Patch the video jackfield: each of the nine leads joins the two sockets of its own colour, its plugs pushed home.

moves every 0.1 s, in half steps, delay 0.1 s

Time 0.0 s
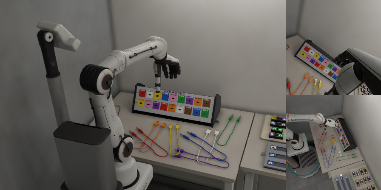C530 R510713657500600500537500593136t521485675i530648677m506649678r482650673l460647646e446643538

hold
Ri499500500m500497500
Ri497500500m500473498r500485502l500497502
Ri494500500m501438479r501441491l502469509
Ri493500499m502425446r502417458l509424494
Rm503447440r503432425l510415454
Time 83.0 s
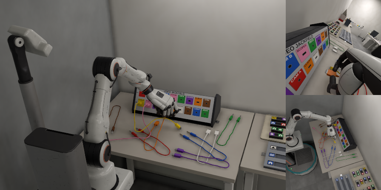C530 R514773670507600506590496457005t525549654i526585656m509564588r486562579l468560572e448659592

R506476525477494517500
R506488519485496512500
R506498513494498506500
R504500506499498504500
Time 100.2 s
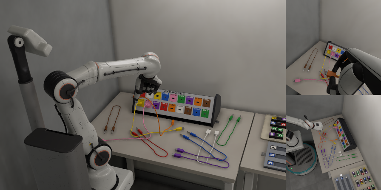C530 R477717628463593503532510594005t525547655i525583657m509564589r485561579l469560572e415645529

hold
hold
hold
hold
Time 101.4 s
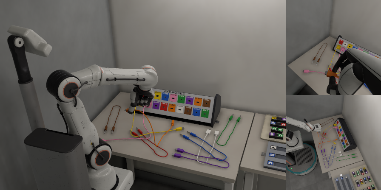C530 R464739624460591491513516598005t525547655i525583657m509564589r485561579l469560572e419644531

R456582493496484505500
R456586497497486503500
R462584506497490501500
R466588511499492502500
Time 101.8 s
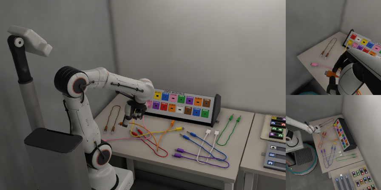C530 R456755623460590483502519598005t525547655i525583657m509564589r485561579l469560572e424643534

R469588517500494500500
R469588517501496498500
R474582514503498499500
R479580512503498499500
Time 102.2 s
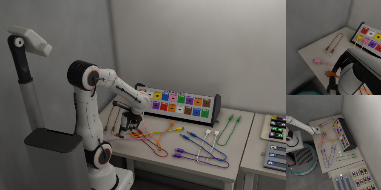C530 R449775626460589479497521598005t525547655i525583657m509564589r485561579l469560572e434642545

R486566510
R491554507503500499500
R497540503
R501528503
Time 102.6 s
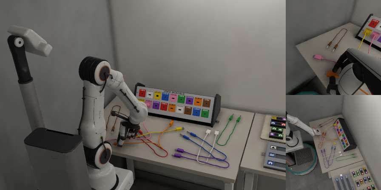C530 R446790628460589479495521598005t525547655i525583657m509564589r485561579l469560572e443644560

R502516501
R500508500
hold
hold
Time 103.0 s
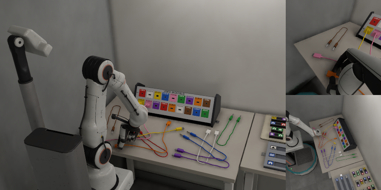C530 R446792629460590480495520598005t525546655i525583657m509564589r485561579l469560572e445645561

Rt501509497i502491496
Rt500499500i500499500
Ri500501500
Rt500499500i500502500
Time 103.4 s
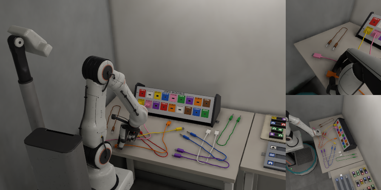C530 R446792629461590480496520598007t525544655i526582657m509564589r485561579l469560572e444645561

R501502498t500499499i499503500
Rt500498500i499504501
Rt500493501i498512501m500499506r500498505l501498504
Rt500493501i498514501m500498510l500498504
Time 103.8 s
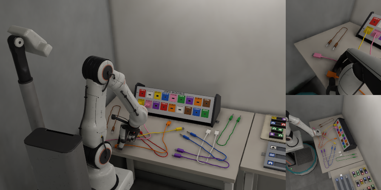C530 R446792628461590480496520598010t524542655i526584656m509564590r485561580l469560572e445645561

Rt500497499i498514501m500498511r500497509l501497508
Rt500502499i498511502m500500508r500499506l500499505
Rm500500505r500500505l500500504
Rt500502500i499507503m500500503r500500503l501500502
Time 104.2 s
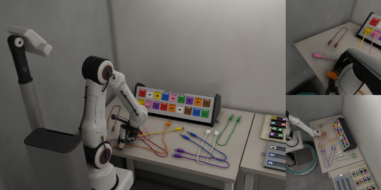C530 R446792628461590480496519598018t524538655i524594654m509562602r486558589l469556580e444645561

Ri499506504m500500502r500500503l501500502
Rl501500502
Rr500499502l501500502
R500502500i499505504
R500496500i498505504r500499501l501499501
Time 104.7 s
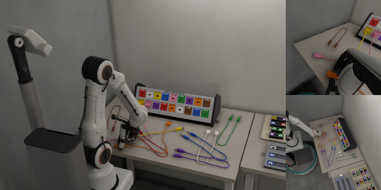C530 R446792628461590481496519598017t524540655i524595656m509562605r486557593l470556584e444645561

R502484501
R503466503496502501500i499503502
R510452508494508498500i500497499
R519448511491516495500i501495498
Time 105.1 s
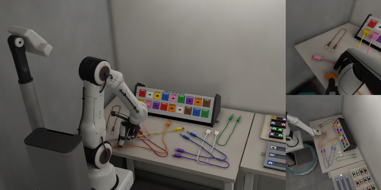C530 R446787629461590480497521598020t524540655i523599659m509562605r486557594l470555584e442644557

R530452517487524493500i501495498
R542462525484530490500
R551470531485536488500
R555474532488540487500i500499499
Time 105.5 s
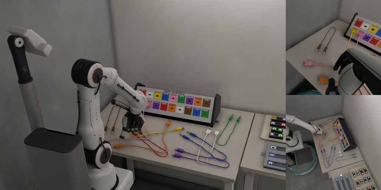C530 R454778633462590479518529594017t524540655i524594657m509562605r486557594l470555584e436642550

R558478533489544488500
R564482535492546487500
R564486535494544487500
R565488538496546488500
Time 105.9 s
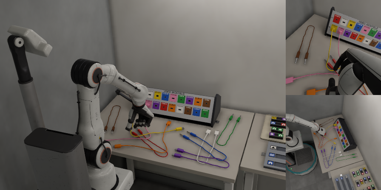C530 R467773641463592485551533580016t524540655i524593656m509562605r486557594l470555584e436642550

R566492536500546487500
R568494537502546488500
R566496536501548490500
R564498535501548490500
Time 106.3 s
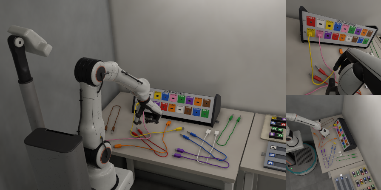C530 R483771651466594499580529553016t524540655i524593656m509562605r486557594l470555584e439643556

R563502533504548489500
R561506532506548489500
R557510531507548487500
R552514527507548487500
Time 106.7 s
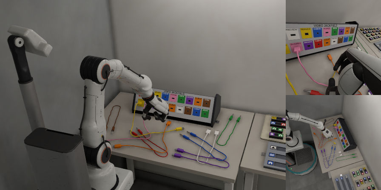C530 R495772659473595512594523526016t524540655i524593656m509562605r486557594l470555584e442645562

R548516525509548486500
R543520523510546484500
R534522518511546481500
R527526514514544479500
